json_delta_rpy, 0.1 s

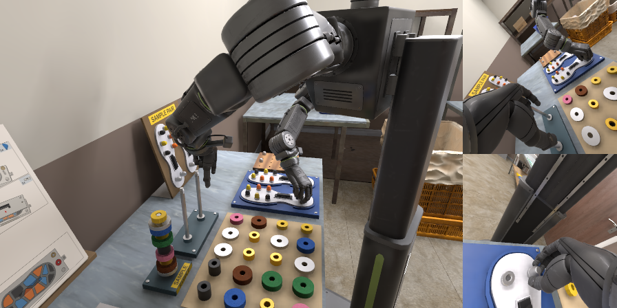R 165 17 43, 0 0 -100, -95 32 -1, 14, tips 12 23 105, 20 51 105, 5 48 106, -8 34 55, -17 33 50. L 263 342 238, 0 0 -100, -54 84 0, 38, tips 13 -5 104, 12 -73 105, 5 -36 63, -9 -33 55, -18 -33 50. Base. Camera -195 779 572, 61 -69 -40, -76 -65 -3

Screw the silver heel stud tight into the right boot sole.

{"right": {"grip": 0.00, "thumb": {"thumb_x": 0.1, "thumb_y": -3.9, "thumb_z": 0.8}, "index": {"index_x": -0.1, "index_y": 1.3, "index_z": -0.1}, "middle": {"middle_x": 0.0, "middle_y": 1.7, "middle_z": 0.0}}, "left": {"grip": 0.46}}
